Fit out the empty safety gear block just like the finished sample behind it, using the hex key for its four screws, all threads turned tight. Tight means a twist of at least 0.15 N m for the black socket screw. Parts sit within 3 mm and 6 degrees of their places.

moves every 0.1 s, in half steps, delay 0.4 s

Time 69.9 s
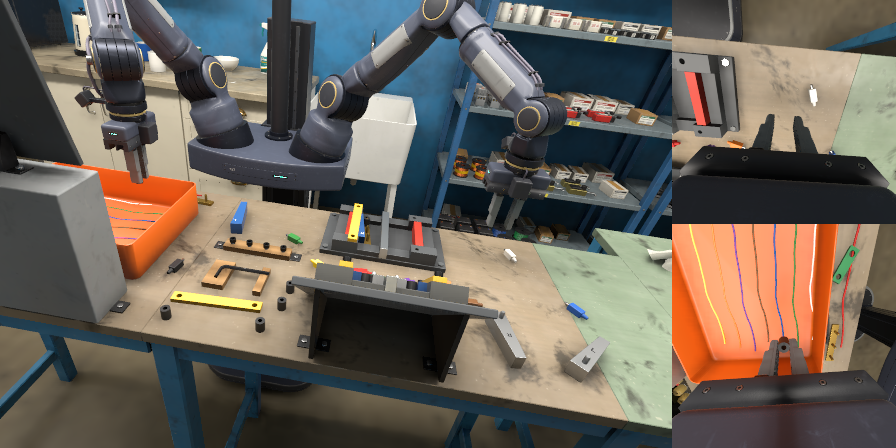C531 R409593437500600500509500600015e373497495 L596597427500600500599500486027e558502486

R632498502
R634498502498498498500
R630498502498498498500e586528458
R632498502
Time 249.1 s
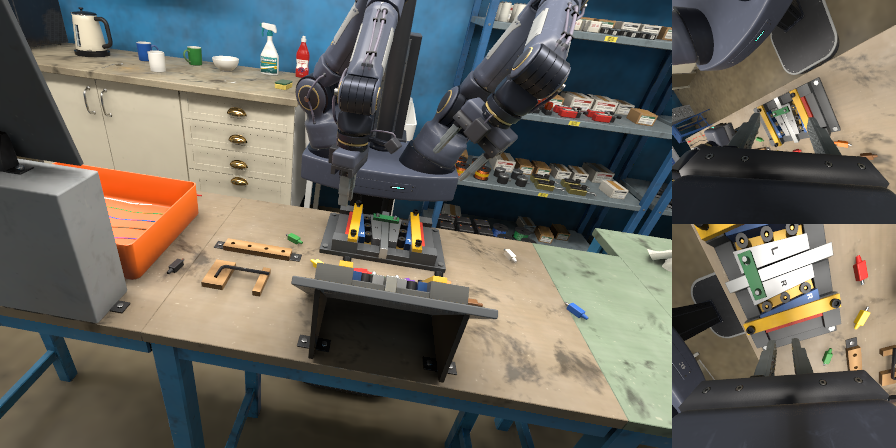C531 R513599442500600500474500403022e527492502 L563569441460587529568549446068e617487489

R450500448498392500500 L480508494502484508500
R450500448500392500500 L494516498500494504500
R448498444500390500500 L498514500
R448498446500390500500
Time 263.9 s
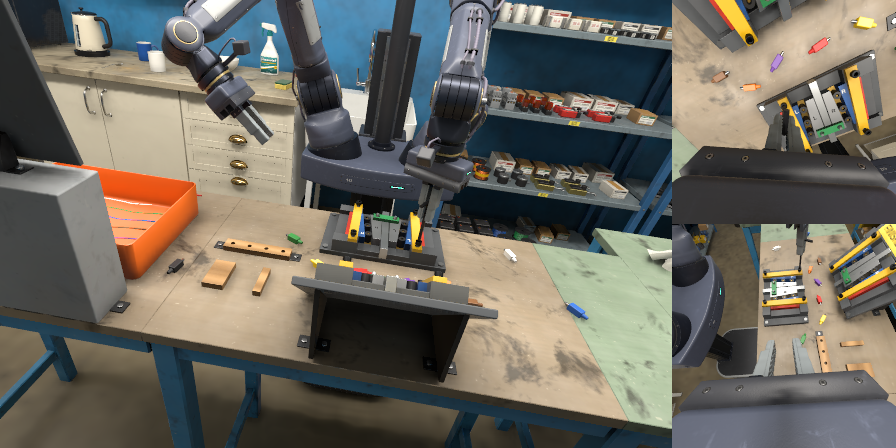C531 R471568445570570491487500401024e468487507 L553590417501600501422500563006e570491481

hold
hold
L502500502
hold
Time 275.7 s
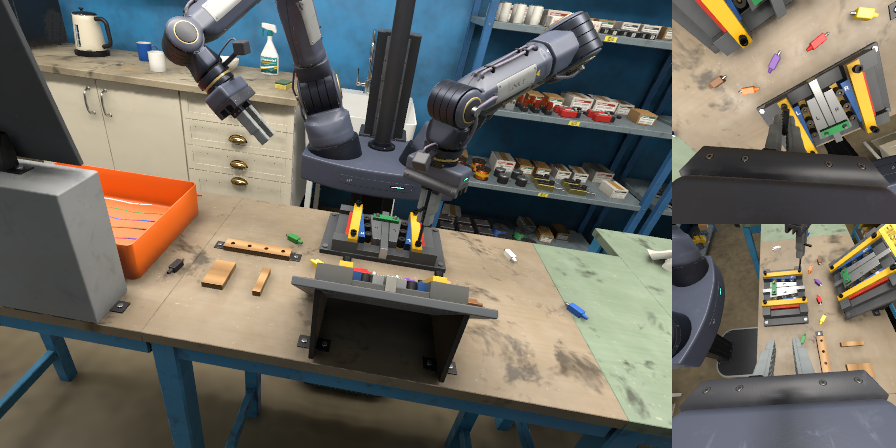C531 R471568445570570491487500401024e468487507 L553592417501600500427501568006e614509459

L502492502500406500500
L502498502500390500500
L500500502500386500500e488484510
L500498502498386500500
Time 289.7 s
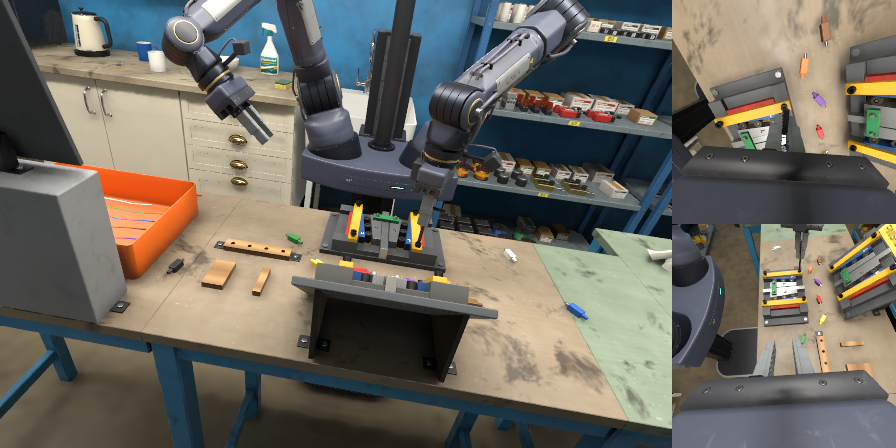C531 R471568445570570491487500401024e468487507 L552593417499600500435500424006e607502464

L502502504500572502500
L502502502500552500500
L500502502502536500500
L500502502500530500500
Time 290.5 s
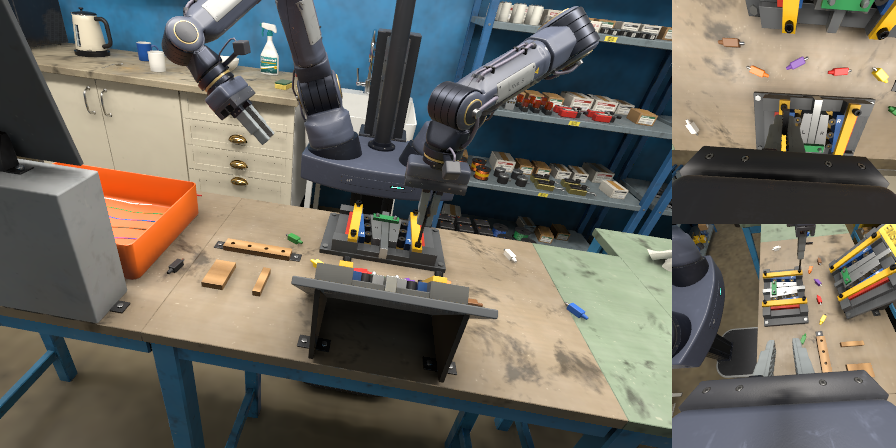C531 R471568445570570491487500401024e468487507 L553593417500600501403500522006e612508460

L502502502500514500500
L502502502500510500500
L502502502500510500500
L502502502500510500500
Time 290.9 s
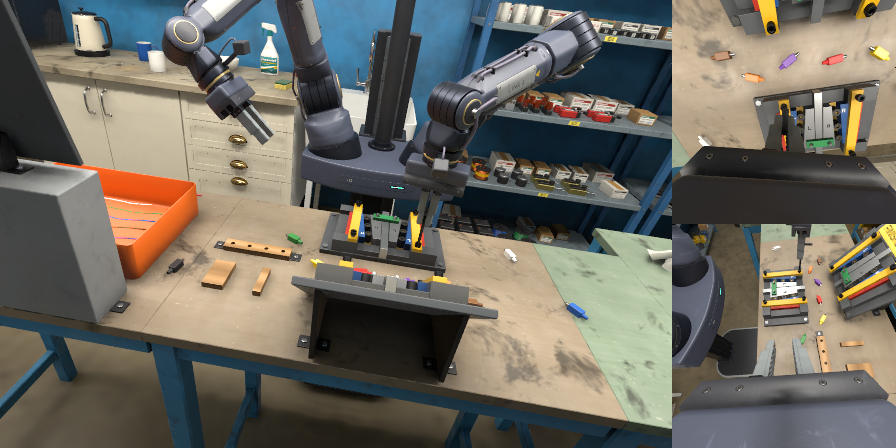C531 R471568445570570491487500401024e468487507 L553593417501600501408500538006e613509459

L502502502500510500500
L502502502502510500500
L500502502502510500500
L502498502500500500500
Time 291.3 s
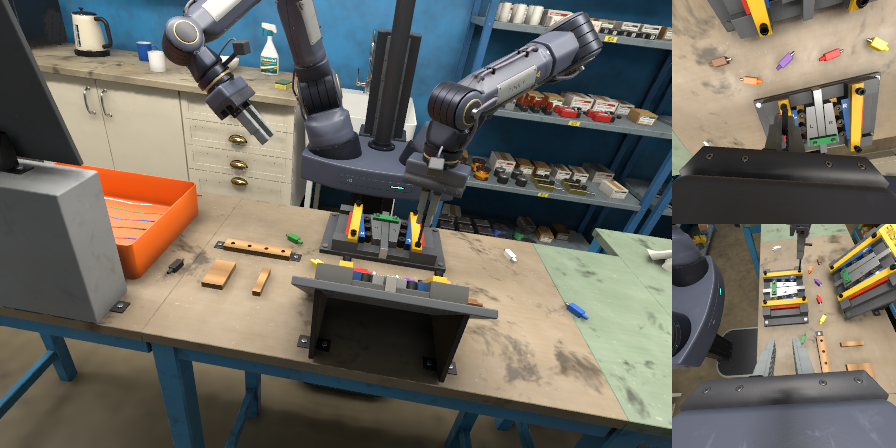C531 R471568445570570491487500401024e468487507 L553593417500600501411500545006e614510459

hold
hold
hold
hold
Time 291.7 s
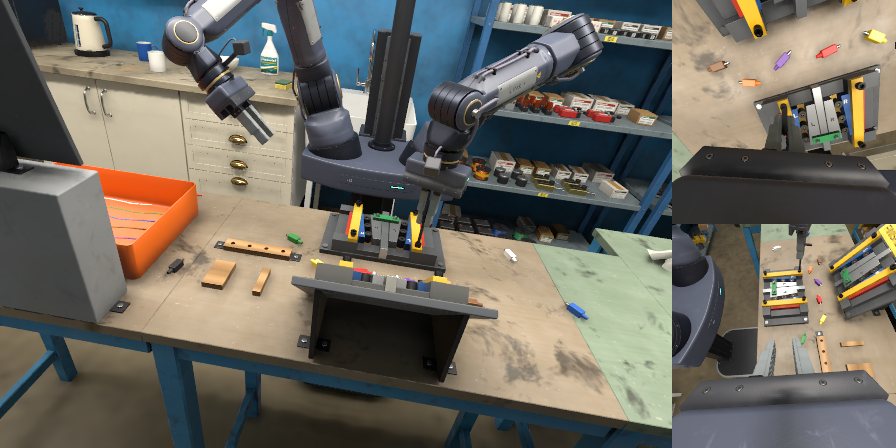C531 R471568445570570491487500401024e468487507 L553593417500600501414499550006e614510458

L500498502500498500500
L500498502500490500500
L500496502500482500500
L500488502500486500500
L500478504500490500500
L498482508500480500500
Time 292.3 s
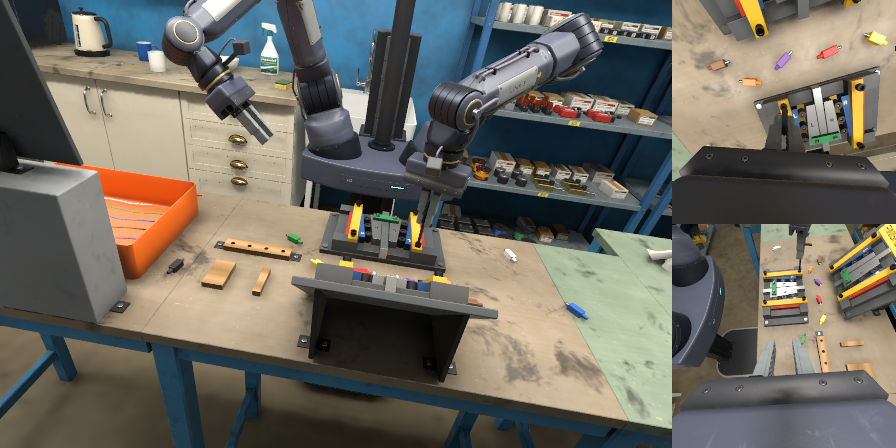C531 R471568445570570491487500401024e468486507 L553593417500600501412499547006e614510459

L494490512500462500500
L486494518500432498500
L480494524500406498500
L480494528500392498500
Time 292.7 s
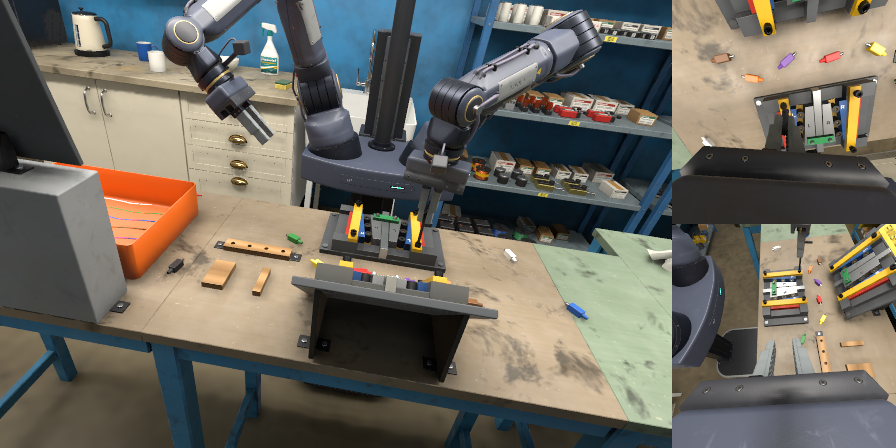C531 R471568445570570491487500401024e468486507 L552591417500600501408500539006e614509459

L482492528500390498500
L482492528500390498500
L482494526500388498500
L482494526500386498500
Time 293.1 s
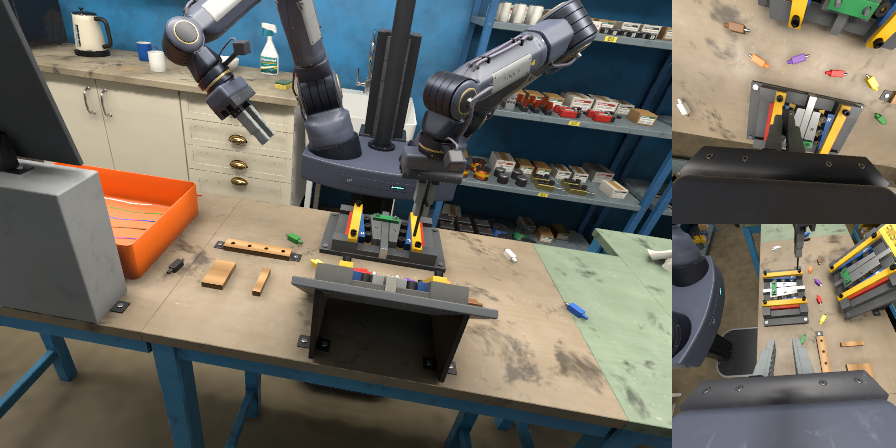C531 R471568445570570491487500401024e468486507 L550589420500600501400500492006e610504462

L482494526500388498500
L482494526500388498500
L482492526500388498500
L482492528500386498500e474484518
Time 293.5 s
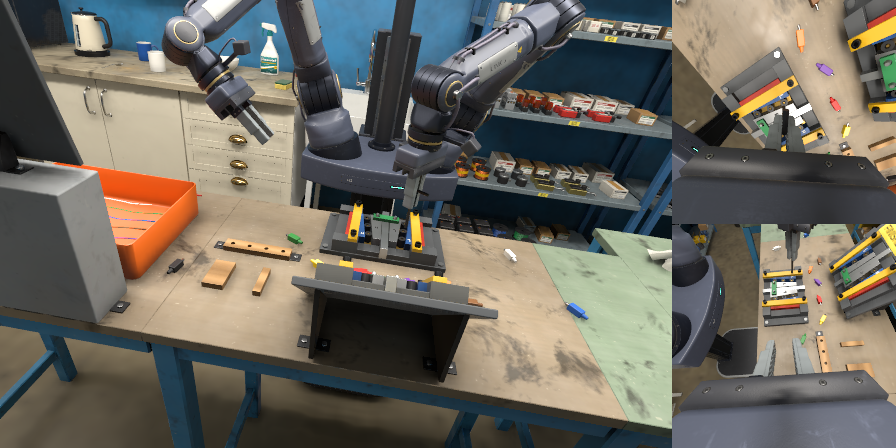C531 R471568445570570491487500401024e468486507 L545588426500600502439501421006e604498467

L480494528500386498500
L482494526500388498500
L482494526500388498500
L482494526500388498500
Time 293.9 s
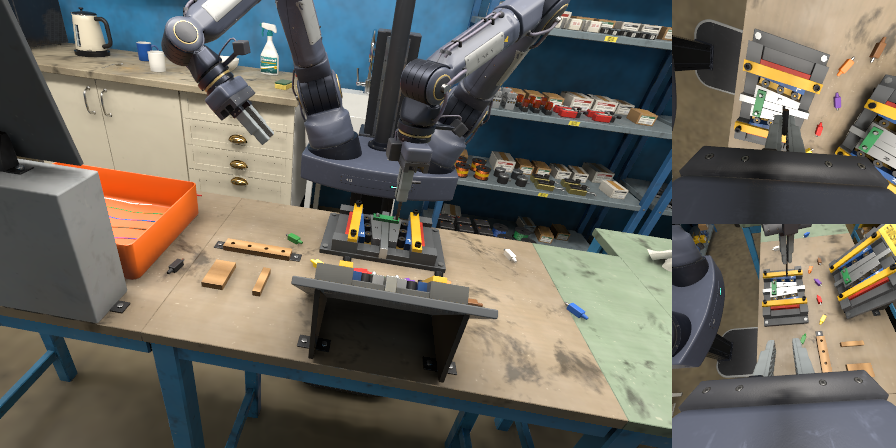C531 R471568445570570491487500401024e468486507 L541587432501600502528501404006e596493473

L482494526498386498500
L482494524498388498500
L482494526498386498500
L482494526500388498500
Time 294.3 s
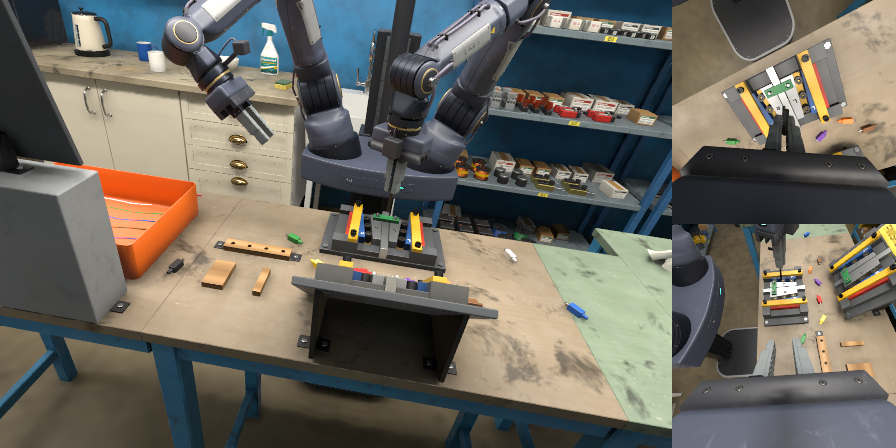C531 R471568445570570491487500401024e468486507 L537586437501600502585500447006e592490477

L482492526498388498500
L482494526498386498500
L482494528498388500500
L482494528498386500500
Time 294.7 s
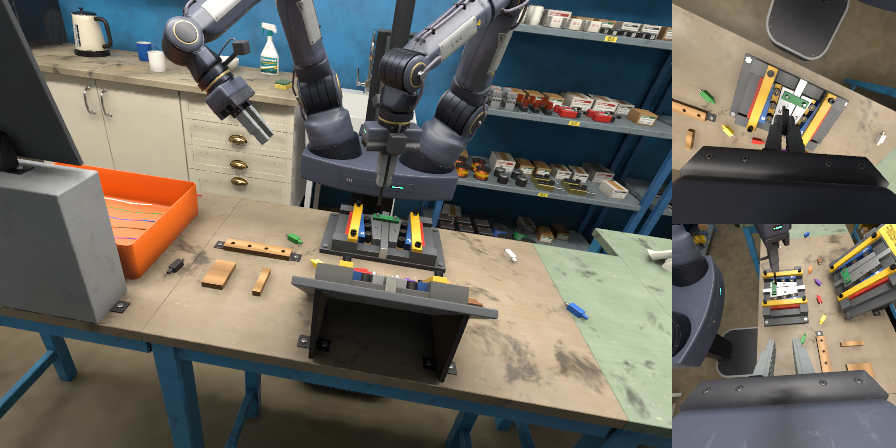C531 R471568445570570491487500401024e468486507 L533585442501600501596499528006e585487483

L482492526498388498500
L484494524498390498500
L484494524498396498500
L488496520500418500500e468500534
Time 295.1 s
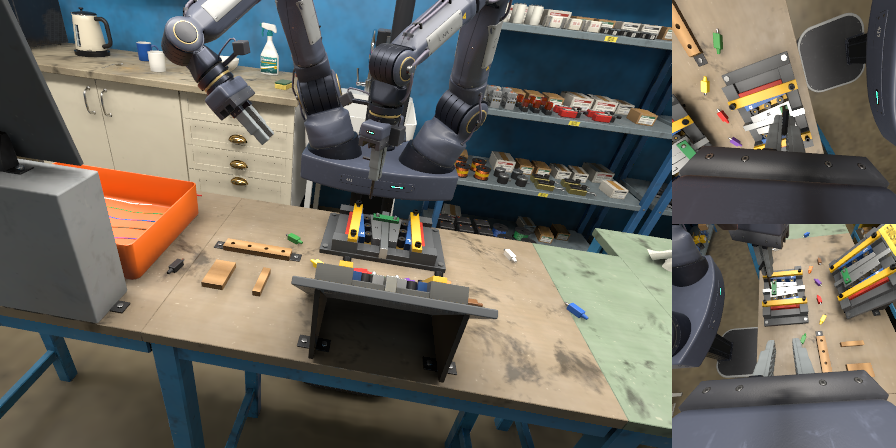C531 R471568445570570491487500401024e468486507 L528584447501600501543498590006e578484491

L492496514500446500500e468502534
L498498508500472500500e478502522
Le490500508
hold
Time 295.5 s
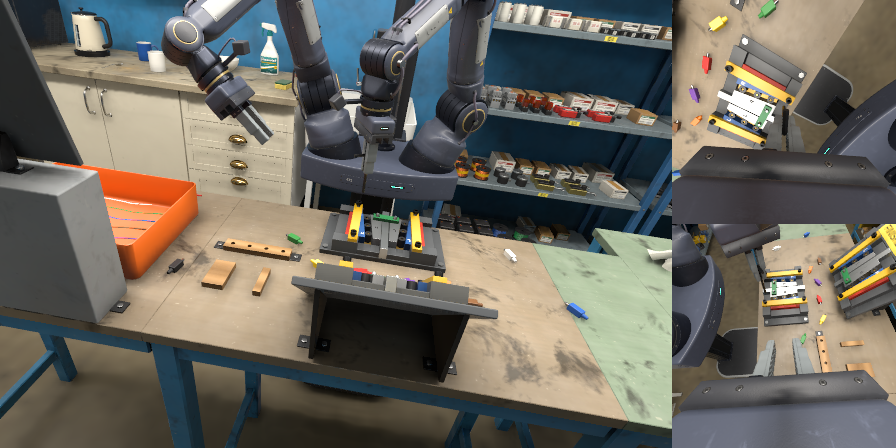C531 R471568445570570491487500401024e468486507 L524583452502600501464500593006e571483499

hold
L502498502
hold
hold
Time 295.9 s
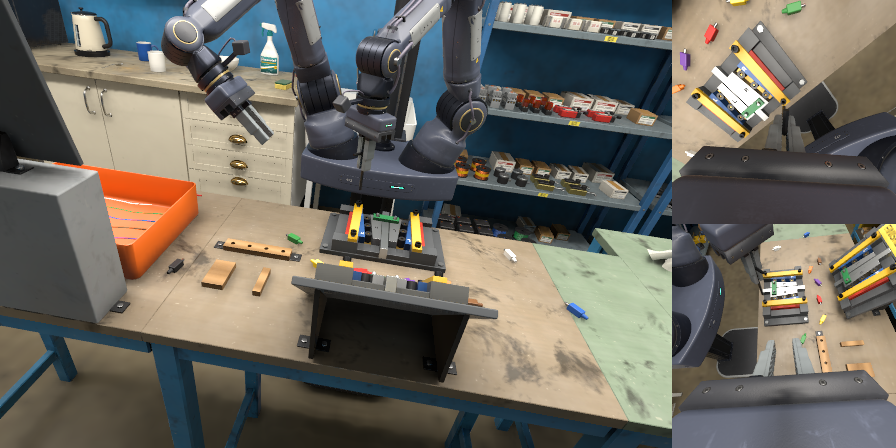C531 R471568445570570491487500401024e468486507 L523583454502600501441500581006e567483504

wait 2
L504508502
L506518502e486506502
L506522502e480508504
L504520502e480508504
L502518502e480506502
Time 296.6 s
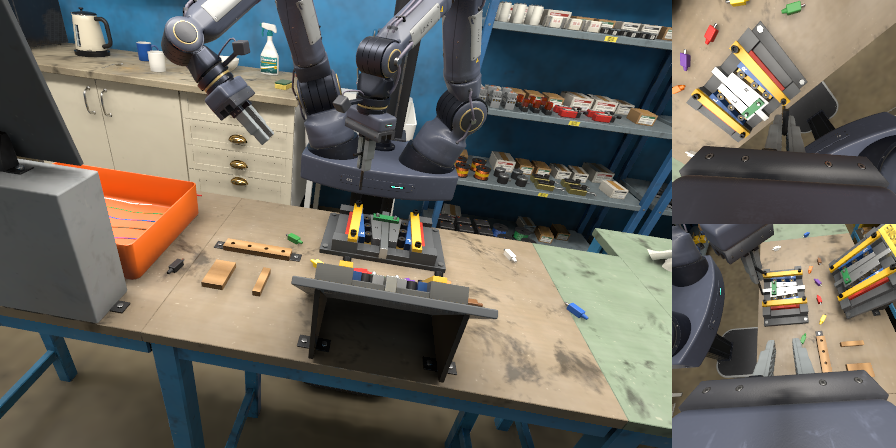C531 R471568445570570491487500401024e468486507 L523583454502600501442500581006e567484503

L502516502e482506502
L502510502e484506504
L502506502e486506506
L502504502e488504506
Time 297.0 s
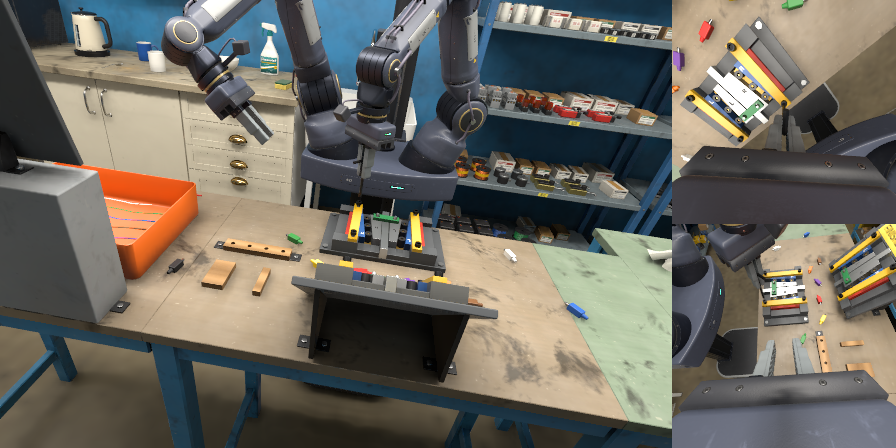C531 R471568445570570491487500401024e468487507 L524588454502600501442500581006e564485504

Le488504506
L504504500
L502506502
L502504502e488504506
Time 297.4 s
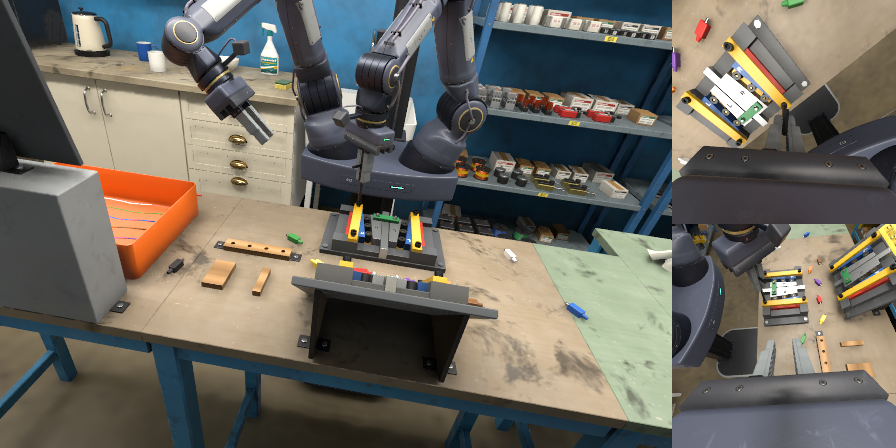C531 R471568445570570491487500401024e468487507 L524590454502600501442500581006e559486506

Le488504506
hold
hold
L502498502
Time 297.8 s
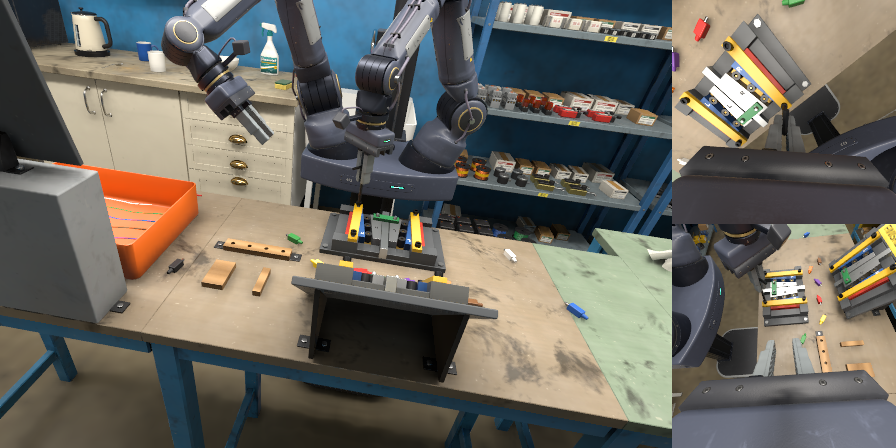C531 R471568445570570491487500401024e468487507 L524591454502600501442500581006e559486506

L502494502
L504494502
hold
hold
L502500502
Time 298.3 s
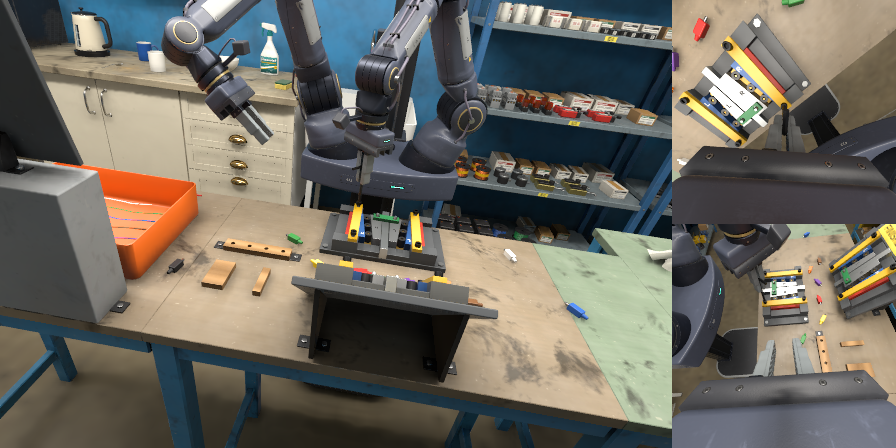C531 R471568445570570491487500401024e468487507 L524591454502600502442500581006e557487507

L502504502
L502506502
L502504502
hold
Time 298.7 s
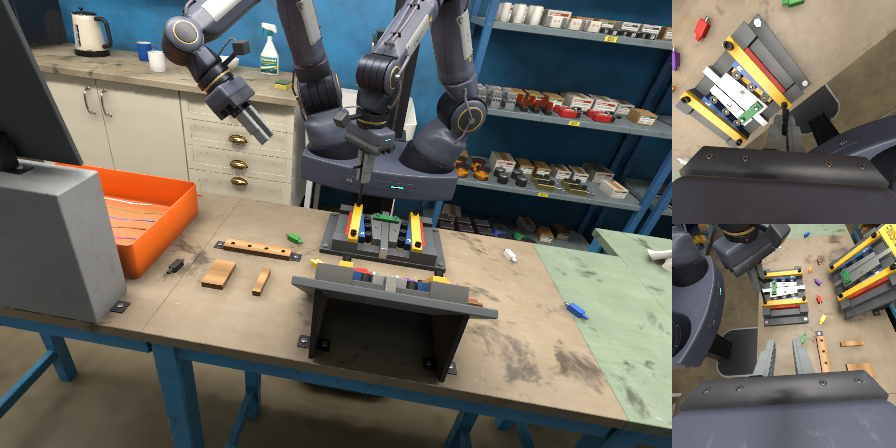C531 R471568445570570491487500401024e468487507 L524590454502600501442500581006e558486507

hold
L502500502
L502496502
L502494500
L500496500
hold
L500502502
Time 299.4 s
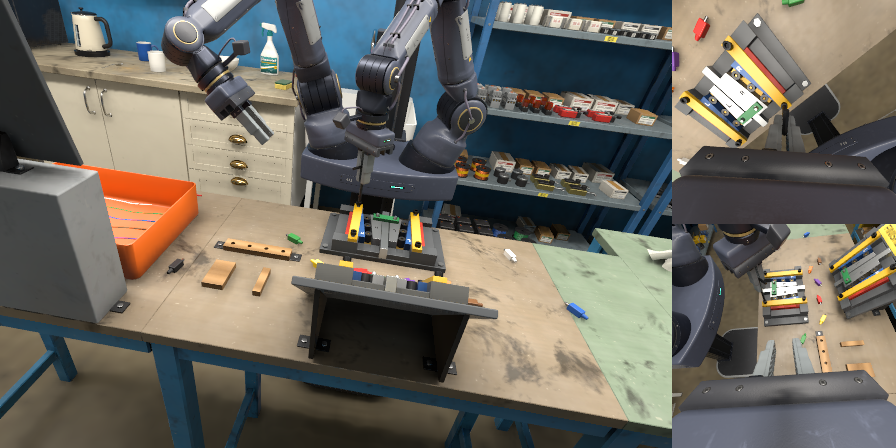C531 R471568445570570491487500401024e468487507 L524591454502600501442500581006e557487507

L502504502
L502506502
hold
L504504502500500498500
